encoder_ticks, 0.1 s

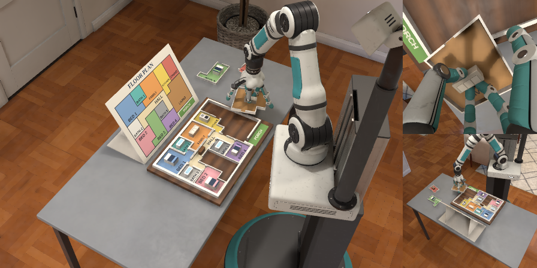R joints 61 24 121 -1 35 36, 275 -385 96, -1 0 -100, -10 -99 0, 21, tips 0 -20 146, 89 -29 144, 10 14 146, -10 14 147, -95 -31 143. Torso joints 684. Base. Camera 238 1097 1505, 11 -66 -75, -99 -17 0
2738,2319,3430,2042,2444,2453,21,0,-20,146,89,-29,144,10,14,146,-10,14,147,-95,-31,143,684,0,0,2048

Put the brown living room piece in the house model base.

2714,2303,3457,2043,2435,2686,6,0,-10,142,89,-29,144,7,7,142,-7,7,143,-99,-32,139,684,0,0,2048
